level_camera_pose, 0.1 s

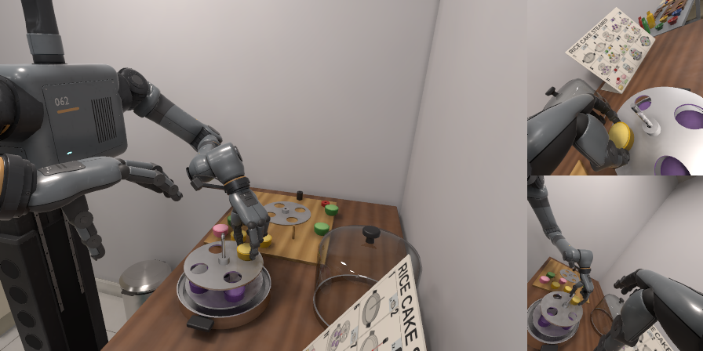R -183 212 391, 35 86 37, 60 -50 62, 96, tips 17 -13 122, 29 106 123, 6 107 125, -18 107 121. L -31 429 646, 1 100 -1, -66 1 75, 27, tips 17 -16 124, 26 -74 125, 6 -45 64, -14 -42 56. Base. Camera 544, 0 35 94, 100 -1 0
R454553348535586537560450562096t500500500i500500500m500500500r500500500 L492607411501600499434501575027t500500500i500500500m500500500r500500500 B500500500

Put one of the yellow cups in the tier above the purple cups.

L492607412501600499434501575012t502490499i499511498r500501500
